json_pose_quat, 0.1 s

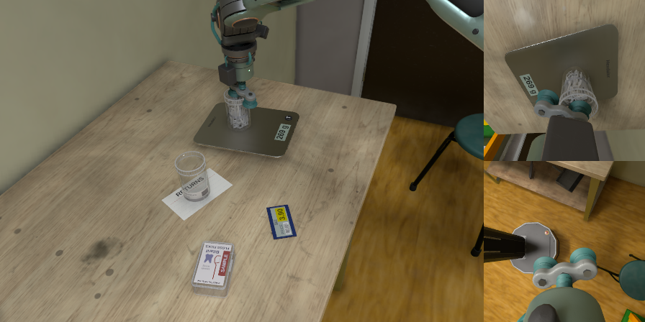R 474 -60 1170, -11 47 -88, 98 22 0, 40. L 527 661 951, 1 0 -100, 74 67 1, 40. Camera -170 620 1413, 73 6 -68, 2 -100 -7
{"right": {"position": [0.474, -0.060, 1.170], "rotation": [0.196, -0.606, -0.755, -0.154], "gripper": 0.040}, "left": {"position": [0.527, 0.661, 0.951], "rotation": [0.005, 0.403, 0.915, 0.004], "gripper": 0.040}}

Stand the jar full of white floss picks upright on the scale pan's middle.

{"left": {"position": [0.527, 0.661, 0.950], "rotation": [0.004, 0.403, 0.915, 0.003]}}
